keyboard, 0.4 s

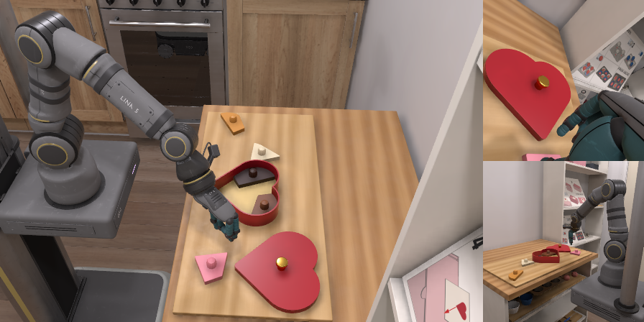R -37 765 594, 0 100 0, 69 0 -72, 18, tips 13 18 104, 13 60 105, 5 36 63. Base. Camera 860, 0 69 73, 100 0 0

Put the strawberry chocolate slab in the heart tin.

> a18 f21 s25 q13 x1
